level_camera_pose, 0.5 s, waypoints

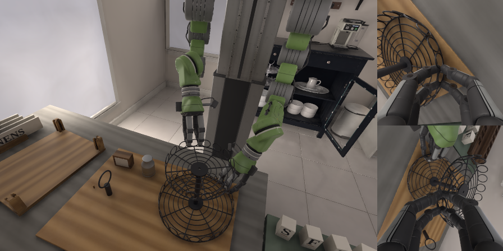R 40 415 480, 11 80 -59, 17 -59 -79, 0, tips 20 -1 144, 18 7 146, -18 4 147, -18 -5 144. L 171 581 434, -38 91 -18, 82 42 39, 0, tips 19 7 145, 18 -6 146, -18 -6 146, -18 8 146. Base. Camera 614, 3 59 81, 100 -6 0
R510604370511580441517441421000t500500500i500500500m500500500r500500500 L543645359462591482582542539000t500500500i500500500m500500500r500500500 B500500500

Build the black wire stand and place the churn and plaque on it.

R511608370509576436518435426000t496515492i503465473m503465473r503523488 Lt500488494i499525484m500526484r499482492
